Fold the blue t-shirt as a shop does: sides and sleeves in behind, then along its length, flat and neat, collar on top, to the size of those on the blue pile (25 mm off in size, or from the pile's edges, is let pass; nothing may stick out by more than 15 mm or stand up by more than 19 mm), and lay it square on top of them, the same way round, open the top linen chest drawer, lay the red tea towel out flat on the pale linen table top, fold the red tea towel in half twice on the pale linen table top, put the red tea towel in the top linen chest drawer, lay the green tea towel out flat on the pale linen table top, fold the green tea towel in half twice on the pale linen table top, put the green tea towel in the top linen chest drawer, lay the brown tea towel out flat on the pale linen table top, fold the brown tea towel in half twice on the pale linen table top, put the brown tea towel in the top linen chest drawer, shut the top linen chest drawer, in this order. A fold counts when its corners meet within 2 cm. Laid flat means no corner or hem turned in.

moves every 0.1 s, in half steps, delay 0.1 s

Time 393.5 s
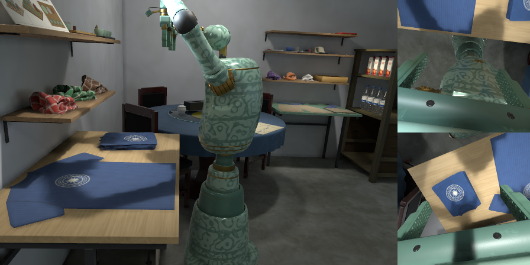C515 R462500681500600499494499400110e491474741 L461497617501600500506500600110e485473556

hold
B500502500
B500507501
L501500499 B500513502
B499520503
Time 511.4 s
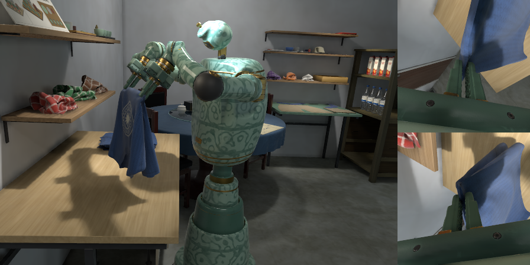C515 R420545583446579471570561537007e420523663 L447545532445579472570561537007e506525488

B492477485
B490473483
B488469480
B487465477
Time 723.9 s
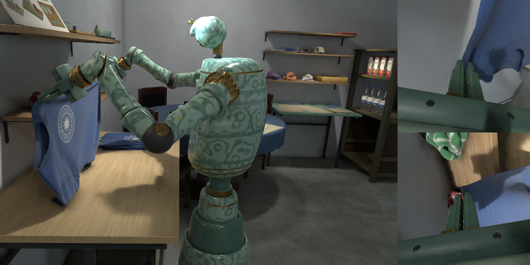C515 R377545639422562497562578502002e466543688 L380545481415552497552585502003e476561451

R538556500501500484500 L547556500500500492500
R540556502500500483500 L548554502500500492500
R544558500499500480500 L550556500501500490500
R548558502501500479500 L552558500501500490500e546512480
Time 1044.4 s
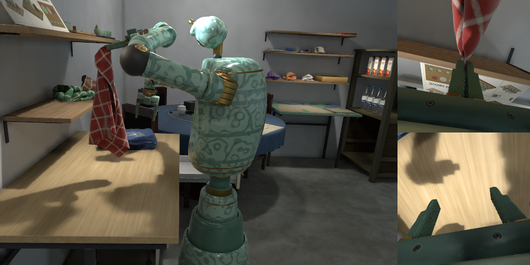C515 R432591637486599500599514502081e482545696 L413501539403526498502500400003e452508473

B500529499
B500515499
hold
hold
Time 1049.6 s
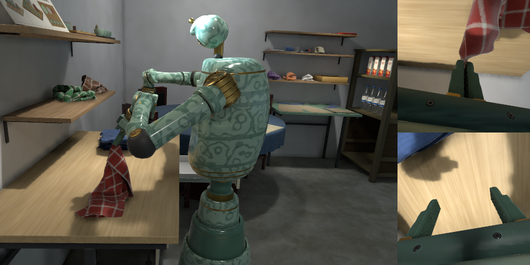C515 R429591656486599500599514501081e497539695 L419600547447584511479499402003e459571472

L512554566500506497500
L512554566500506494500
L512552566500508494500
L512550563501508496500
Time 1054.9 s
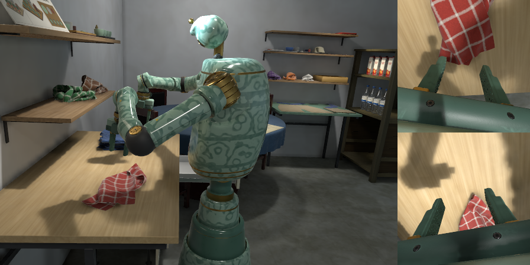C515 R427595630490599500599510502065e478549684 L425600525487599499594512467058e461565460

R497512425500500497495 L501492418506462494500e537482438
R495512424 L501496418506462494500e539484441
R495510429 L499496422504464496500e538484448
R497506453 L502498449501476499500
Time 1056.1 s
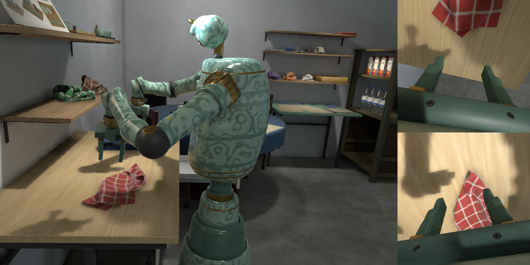C515 R425599611491600500600509502060e465553673 L425599503491600500600509502061e471561446

R506502462499514499497 L488504492501490501496
R514508425497528497493 L475508482503478500493
R515514409499532499500 L470510477504474501500
R513516411499534499497 L470510477503474503497
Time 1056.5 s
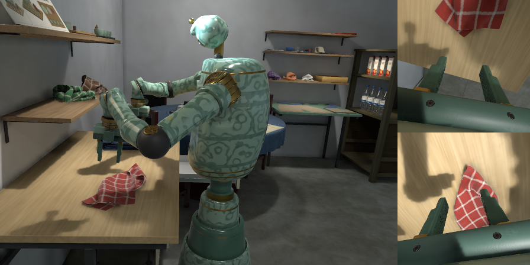C515 R427600601492600500599508489053e458554665 L422600501491600500599509512054e471562446

R515516412496534499500 L471510478503474503500
R515518412496534499497 L473508479504474504500
R513520413496534499500e470516427 L471508478504474504500
R513522416496532499496e475518427 L470510477503474503495
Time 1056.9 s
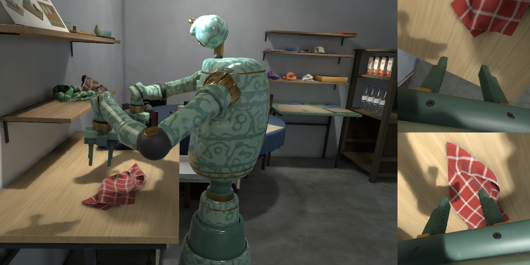C515 R430604582493600501593507465047e450555650 L416602496489599501594511531051e472562446

R513526419496532499500e480518428 L470510480503474503500
R512526420496534499497e482516425 L471508481503474503497
R512528420497534497500e488516425 L471508481503474503500
R514528422497532497496e492516427 L470508480504474504497
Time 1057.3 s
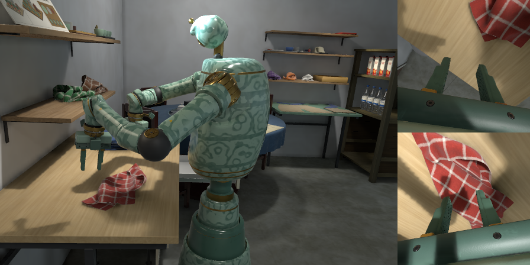C515 R432610565494600501582505443040e446558634 L409604492487599501586511549043e471563447

R514530422497532500500e497518428 L471510478504474504500
R512532423497534500500e502520428 L471510478503474503497
R509532426496534499500 L471508478503474503500
R511534428497534497500 L473508479503474503497
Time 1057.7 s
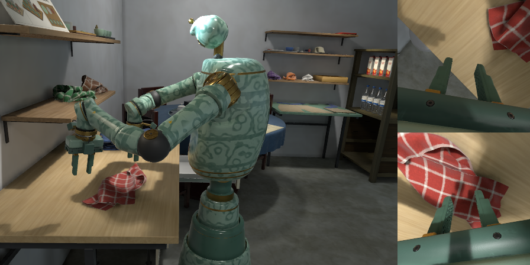C515 R435616548495600501565504424036e446562618 L403607487485599501575511565037e470564448

R512540429498534496500 L473510479502476504500
R512544429497536497500 L471508481502476504500
R510546432497536497500 L481504488503484503500
R510548435497534497500
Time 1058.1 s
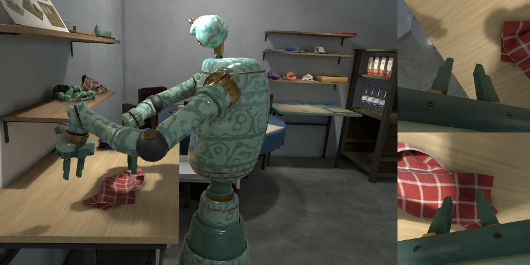C515 R437625533498600501544502410036e450566602 L397609483483599500562511578034e469564450

R510552435497536497500
R510550440497534497500
R508532463499520499500
hold
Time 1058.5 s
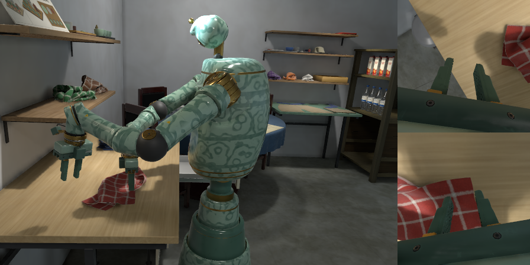C515 R439635520500600501521501402036e457569588 L396609482483598500561511578034e469565450

hold
R499500501497500500500
hold
hold
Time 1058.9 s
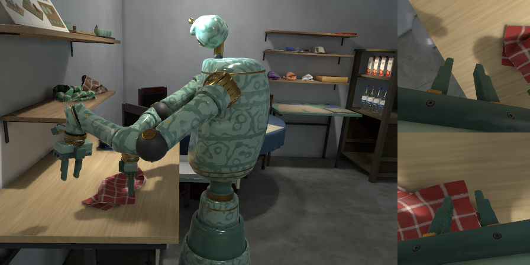C515 R439636519500600500520500402036e457569588 L396609483482598500561511578034e469565450

R500514503
R500528503
R502536504
R502536504
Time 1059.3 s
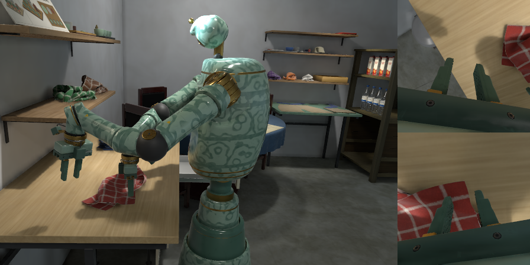C515 R439640520500600500520500402036e459571588 L396609483483598500561511578034e469565450

R502536504
R500532503
R500524503
R499514501
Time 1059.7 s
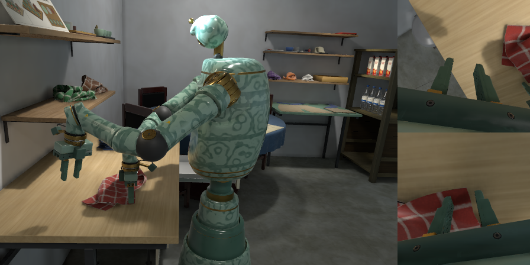C515 R439647520500600500520500402036e461573586 L396609483483598500561511578034e469565450

R501508501
R500506500
R500506500500500500497
hold
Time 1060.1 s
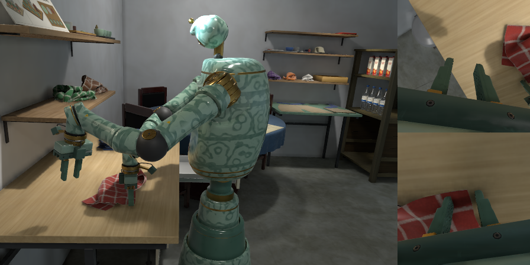C515 R439649521500600500520500402035e462574586 L396608483482598500561511578034e469564450

hold
hold
hold
R501506499499500501496
hold
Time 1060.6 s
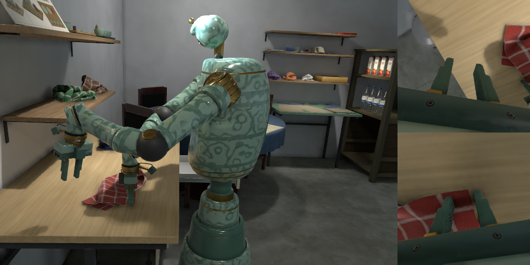C515 R439649521500600501520501402029e462574586 L396609483482598500561511578034e469565450

R501506499499500499495
hold
hold
hold
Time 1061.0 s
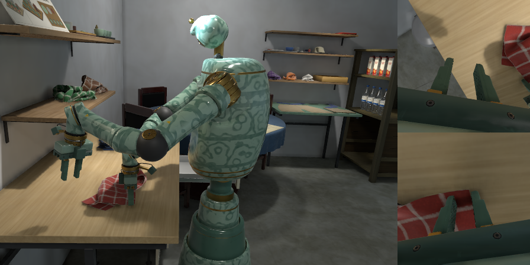C515 R439649521500600501520501402025e462573585 L396609483482598500561511578034e469565450

R503506500497500500494
hold
R501506499
hold
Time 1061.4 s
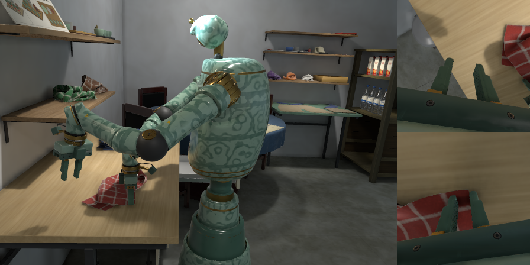C515 R439649521500600501520501402020e462574586 L396609483482598500561511578034e469565450

R501506499499502499495
hold
hold
hold
R503506500500500500494
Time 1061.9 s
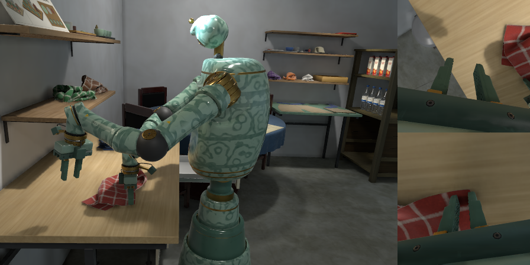C515 R439649521500600501519501402016e462574586 L396609483482598500561511578034e469565450

hold
hold
hold
R501506499499500499497
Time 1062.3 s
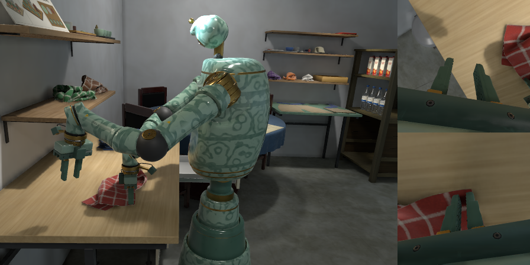C515 R439649521500600501519501402010e462574586 L396609483482598500561511578034e469565450

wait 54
R501506499
R503504497
hold
R501504499499500501495
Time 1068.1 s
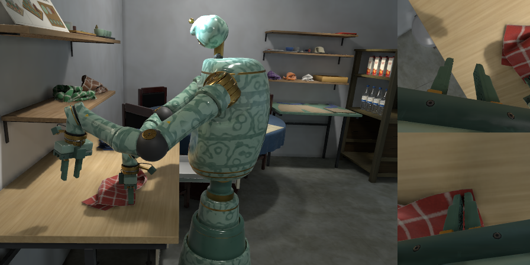C515 R439649520500600501519501402005e462574585 L396609483482598500561511578034e469565450

hold
hold
hold
hold
R501494501
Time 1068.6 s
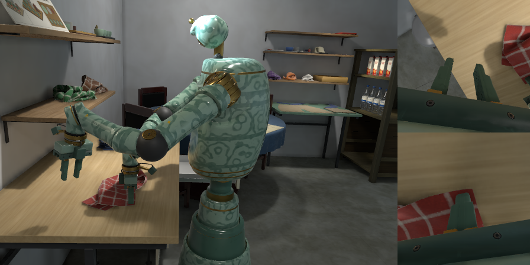C515 R439649520499600500519500402000e462574586 L396609483482598500561511578034e469565450

R502488504500498500513
R500488506
R500494506500496500525
R500498506500494500500
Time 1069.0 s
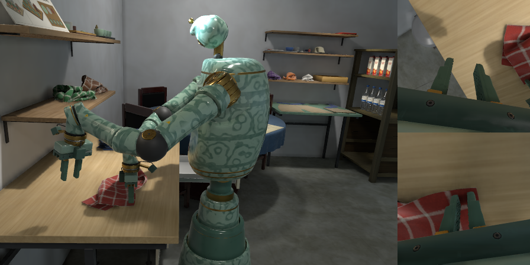C515 R439647521499600500521500402027e461574588 L396609483483598500561511578034e469565450

R500498506499492499513
R500498506500494500500
R500500506500494500500
R502502504
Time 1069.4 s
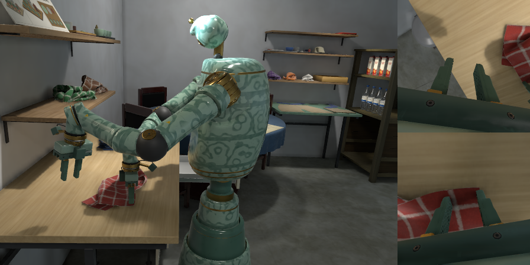C515 R439647522500600500526500403040e460574589 L396609483482598500561511578034e469565450

R500504503
R500508500
R500508500
R501508501
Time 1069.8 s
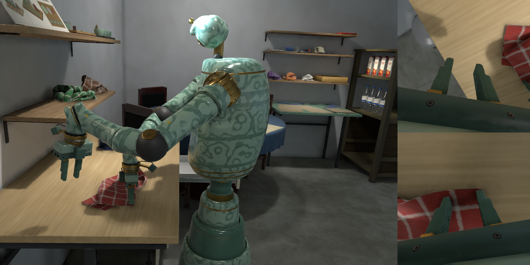C515 R439648522500600500526500404040e461574589 L396609483483598500561511578034e469565450

R501508501
R501508501
hold
hold
R501508501499500499495
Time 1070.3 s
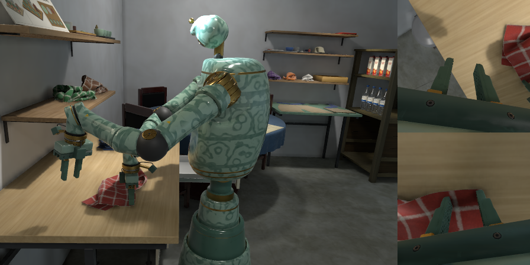C515 R439649522499600500527501404040e461574588 L396609483482598500561511578034e469565450

hold
hold
hold
R501508499499500499495
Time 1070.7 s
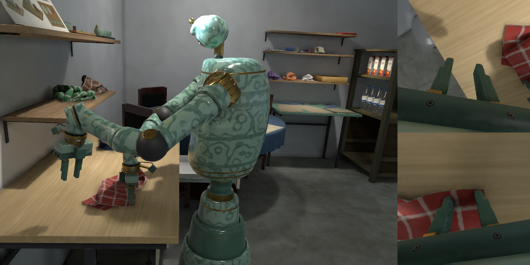C515 R438649523499600501527501404035e461574588 L396609483482598500561511578034e469565450

hold
R501506499499500499494
hold
hold
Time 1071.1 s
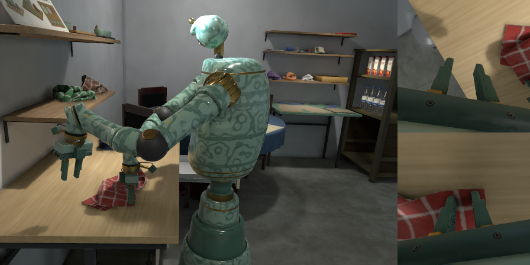C515 R438649523499600501527501404025e461574588 L396609483482598500561511578034e469565450

hold
R503508500499500499495
hold
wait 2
R501506499497500497494
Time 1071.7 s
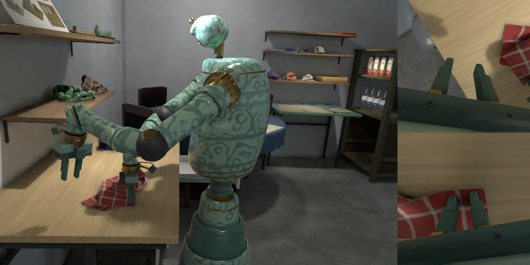C515 R438649523499600501527501404021e461574588 L396609483482598500561511578034e469565450

hold
hold
hold
R503508500499500499495
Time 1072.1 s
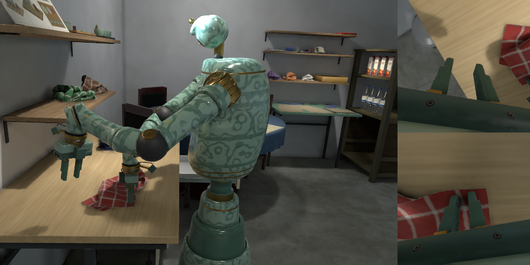C515 R438649522500600500527500404015e461574588 L396609483482598500561511578034e469565450

hold
hold
hold
R503508500500500500497
hold
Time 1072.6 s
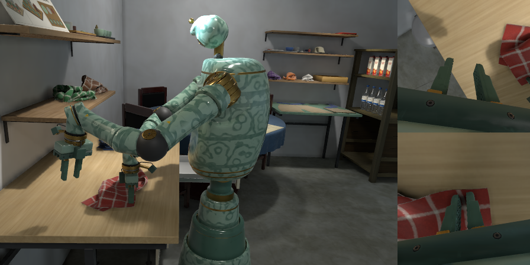C515 R438649522499600501527501404005e461574588 L396609483482598500561511578034e469565450

R501506499
hold
R501506499499500499495
hold
hold
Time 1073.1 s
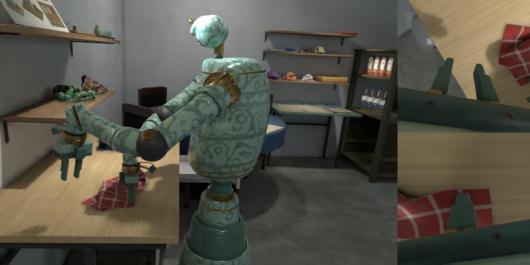C515 R438649522500600500527501404000e461574588 L396609483482598500561511578034e469565450

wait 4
R501504499
hold
hold
hold
R501494501
R501486501500500500523
R499486501
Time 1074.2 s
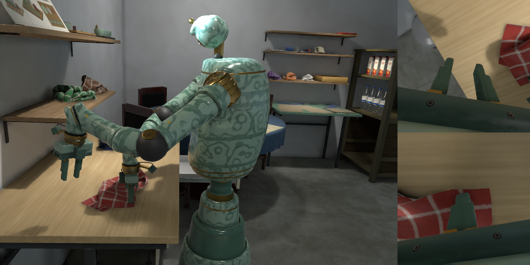C515 R439648522500600500527500404000e461574589 L396609483483598500561511578034e469565450

R499492501500502500532
R499496501
R497496503501502499523
R497498503503502500500
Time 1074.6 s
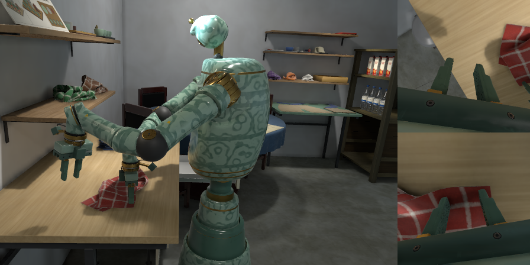C515 R438646522500600500526500403061e460574589 L396609483482598500561511578034e469565450

R497498503
R499504501
R499510501
R501512501
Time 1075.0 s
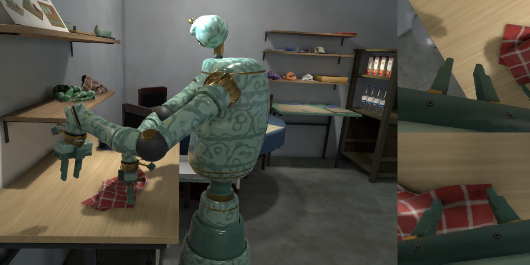C515 R438647523500600502525502403070e461574588 L396609483482598500561511578034e469565450

R503508500
R501508499
R500508500
hold
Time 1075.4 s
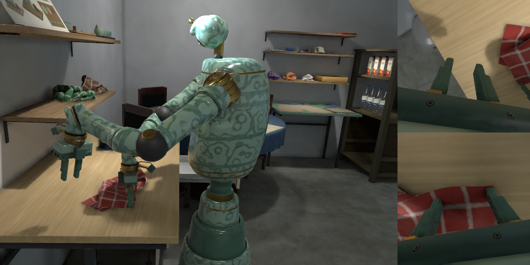C515 R437648523500600502525502403071e461574587 L396608483482598500561511578034e469564450

hold
R500506500497500500494
hold
R503506500
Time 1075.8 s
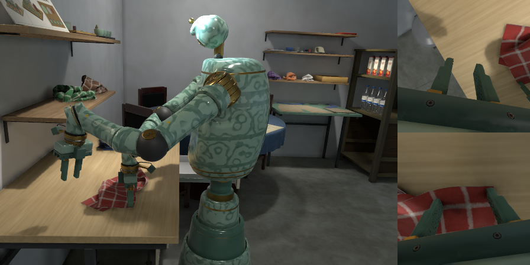C515 R437649523499600502525502403065e461574587 L396609483482598500561511578034e469565450

hold
R501506499499500499495
hold
R501506499497500497495
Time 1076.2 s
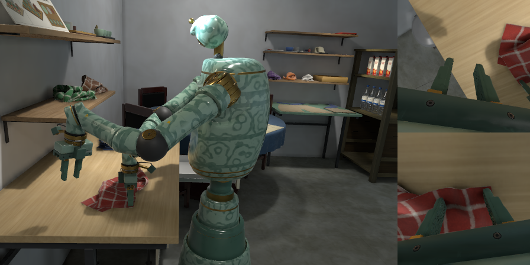C515 R437649523499600503525503403060e461574587 L396609483482598500561511578034e469565450

hold
R503506500496502499494
hold
R503508497499500499495
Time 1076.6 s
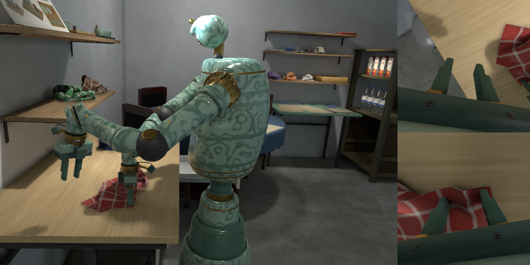C515 R437649523499600502524502403050e461574588 L396609483482598500561511578034e469565450

hold
R503508497497500497494
hold
R503508500499500499495
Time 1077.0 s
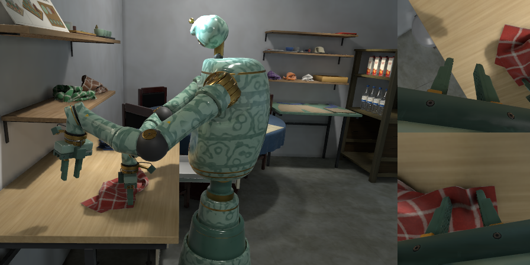C515 R437649523499600502525503403040e461574587 L396609483482598500561511578034e469565450

hold
R503508500496500499497
hold
hold
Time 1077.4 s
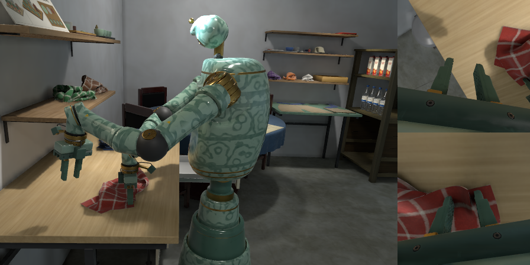C515 R437649523499600502525502403033e461574587 L396609483482598500561511578034e469565450

R501508499499500499500
hold
hold
R503508500499500499497
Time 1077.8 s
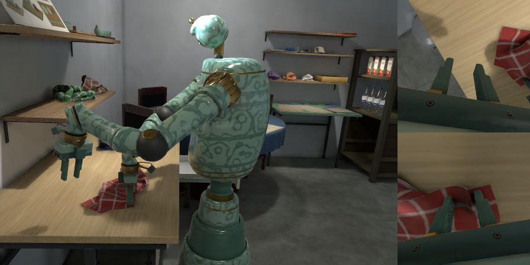C515 R437649523499600502525502403033e461574587 L396608483482598500561511578034e469565450

hold
R501508499497500497497
hold
R503508500499500499496
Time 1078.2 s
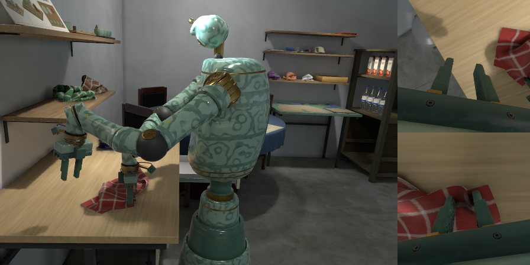C515 R437649523499600502525502403029e461574587 L396608483482598500561511578034e469565450

hold
R501508499499500499495
hold
R503508500497500497494
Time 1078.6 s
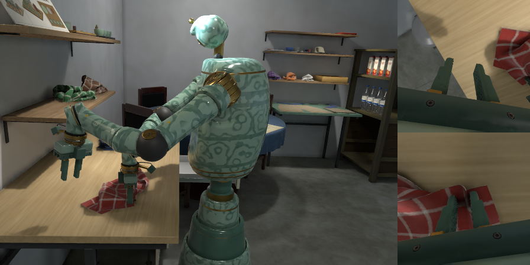C515 R437649523499600503525503403021e461574587 L396608483482598500561511578034e469565450

hold
R503508500499500499494
hold
R501508501499502499495
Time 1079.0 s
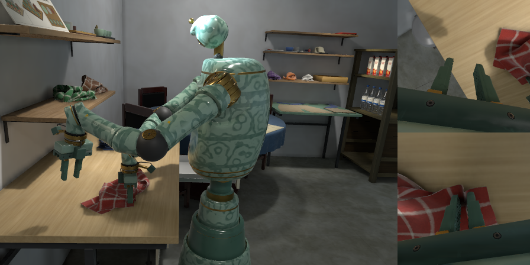C515 R438649522499600502525502403012e461574587 L396609483482598500561511578034e469565450

hold
R500508503
hold
hold
hold
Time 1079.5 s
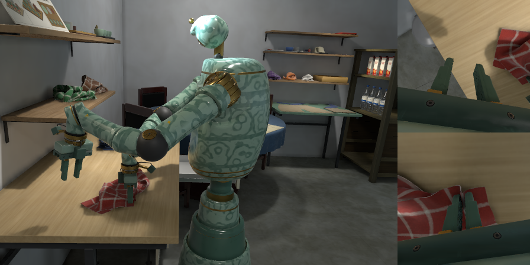C515 R438648522500600501524501403006e461574587 L396609483482598500561511578034e469565450

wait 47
R500506503
hold
hold
R500504503
hold
hold
hold
R499490504500498500500
R499476507500496500500
R497468506500494500495
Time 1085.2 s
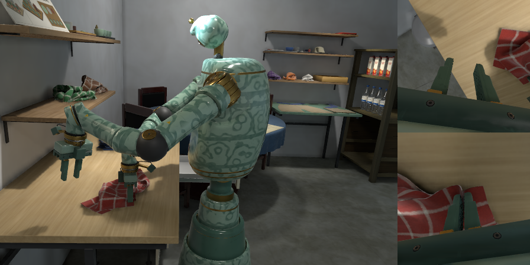C515 R437646523500600501526501403005e460574589 L396609483483598500561511578034e469565450

R496466507499494499500
R495466509499496499500
R495468511499494499500
R493470516500486500500
